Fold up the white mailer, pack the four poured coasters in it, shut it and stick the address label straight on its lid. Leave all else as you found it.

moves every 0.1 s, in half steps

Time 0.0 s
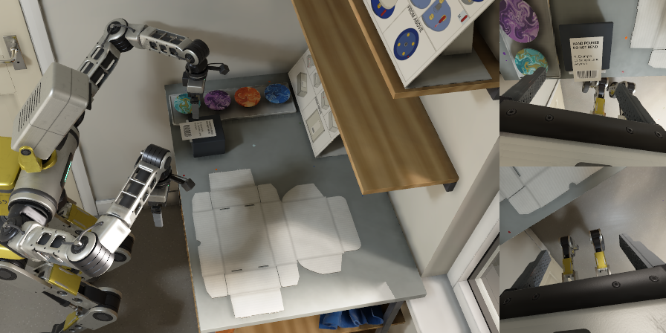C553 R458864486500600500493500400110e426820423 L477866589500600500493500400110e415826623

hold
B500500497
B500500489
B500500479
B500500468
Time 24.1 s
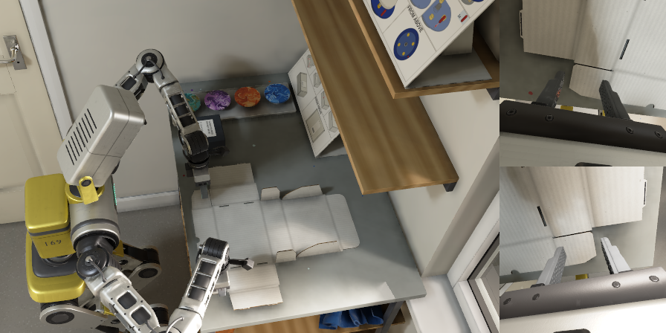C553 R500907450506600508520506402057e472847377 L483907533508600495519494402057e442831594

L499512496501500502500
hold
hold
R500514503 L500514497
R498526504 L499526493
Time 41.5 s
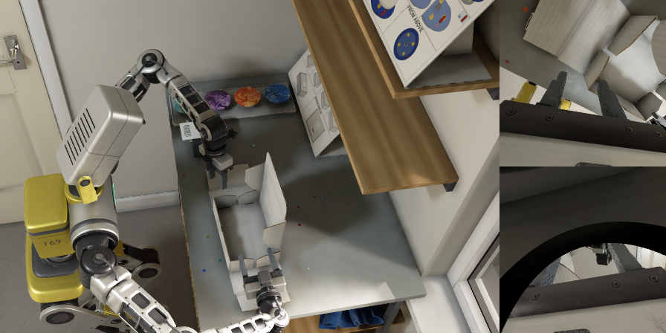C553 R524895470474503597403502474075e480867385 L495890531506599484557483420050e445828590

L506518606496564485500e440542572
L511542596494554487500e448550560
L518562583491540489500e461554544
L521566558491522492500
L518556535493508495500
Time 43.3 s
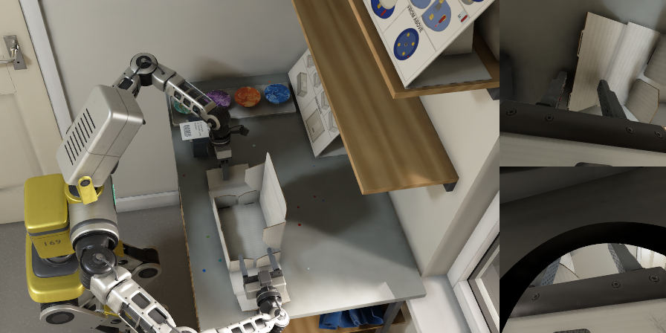C553 R524895470474503597403502474075e480867385 L500911551510596474523472407051e434844604

L512508470500500500494
L510480468494500499500
L510454474492500499489
L513438462e508472488
L517434451497500497500e518462478
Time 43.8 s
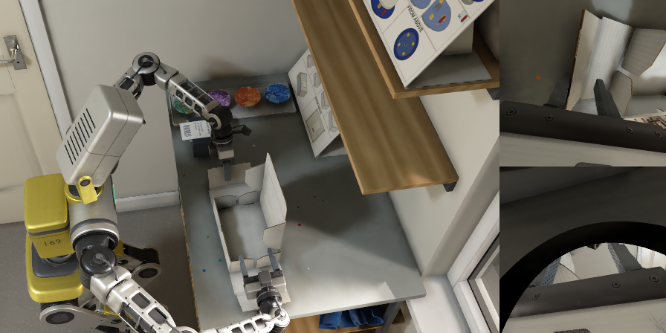C553 R524895470474503597403502474075e480867385 L502900543511595471523469408038e437841601

L521436437506500488500
L521444427512500480500
L519452418521498478500
L517462412526496479500
R502540499 L517476409524496478500
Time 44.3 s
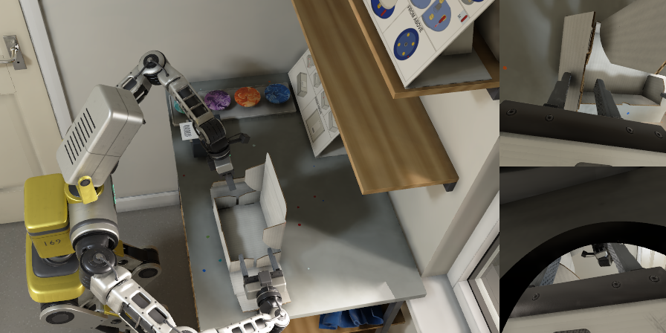C553 R524895470474503597403502474075e480866385 L506887523529595488520482404038e446828589

L521488411520496476500e541452413
L524504419512498477500e534464418
L527520419505502478500e533484430
L529546446499502483500
L529562469492504486500
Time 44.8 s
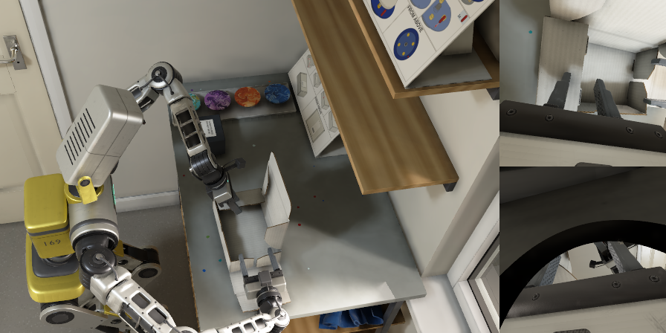C553 R524895470474503597403502474076e480866385 L512891505546589495517486403038e456821570

L527576496498502494500
L523580515507496499500
L518582532517490505500
L510576541523486507476
L504550540527486504500
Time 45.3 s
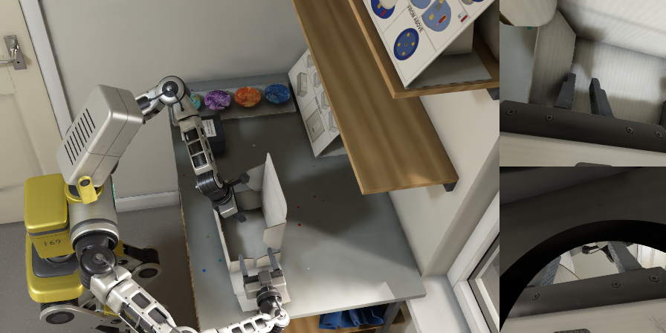C553 R524895470474503597403501474075e480866385 L515910511545589509524498403014e462830565

L499520534527486501500
L499506531527486499500
L499502534526486497500
L500500536522486495500
L503500539518488491500
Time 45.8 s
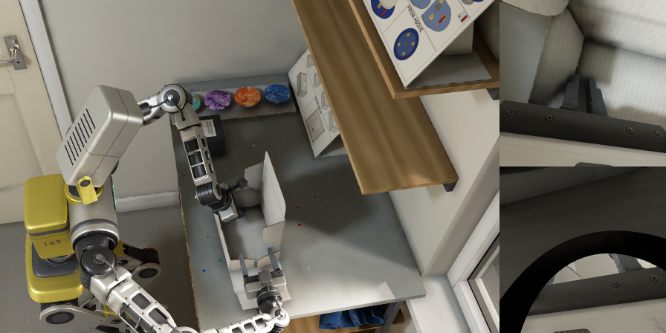C553 R524895470475502597403501475076e480867386 L514911515545584529533515407013e464829557

L506502533515492480500
L509506527516494472500
L511518520511494473500e505500471
L507532515507496477500
L504538512
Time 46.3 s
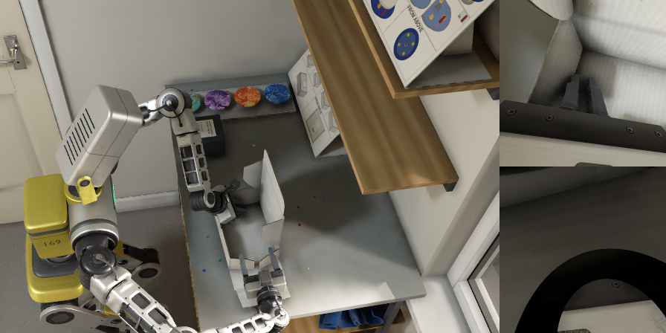C553 R524895470475502597403501475077e480867386 L516910517557573538537518409013e464827551

hold
L501532514
hold
L501530514496500498500
L499516521495498507500
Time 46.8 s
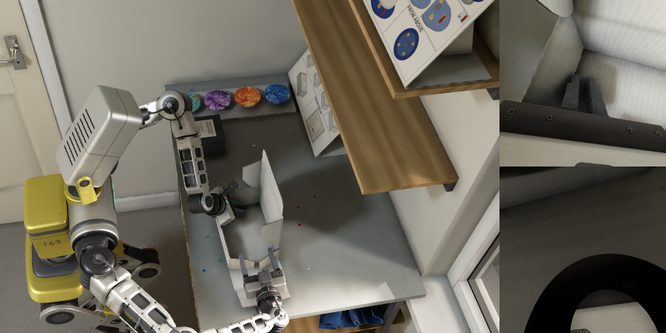C553 R524895470475502597403501475076e480867386 L516910518558572539539517410013e465827550

L497504525494498515500
L494500531496500514500
L494502531
L495502522
hold
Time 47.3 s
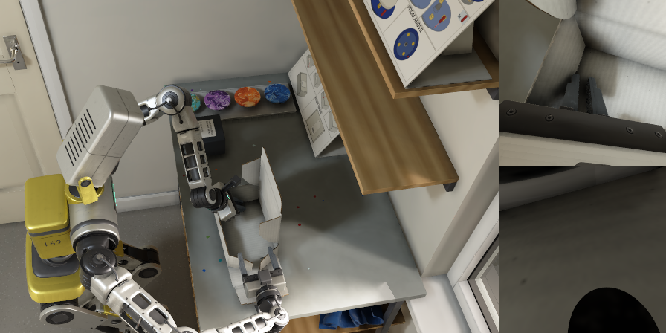C553 R524895471474502597403500474079e480867386 L514910520553576538540517410013e463826554

hold
L500504516498504501500
hold
hold
L503498503496506501500
L504494492492510499500
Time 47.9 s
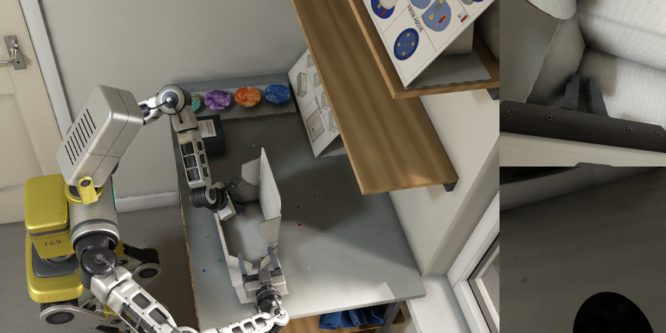C553 R524895471474502597403500474079e480867386 L515910520553576538540517410013e463826554

L504484492484518493500
L503480497478524489500
L501496507484518490500
R505538491 L500518516495508494500
R505536496 L501528520502502496500
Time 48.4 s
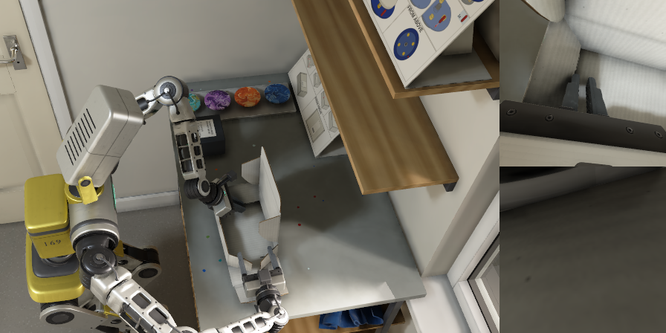C553 R524895471474502597403500474079e480867386 L515908518562575522529504405013e461825561

R503536507 L501532520503500497500
R501534520 L501532520
R500534526
R498534517
R499534508
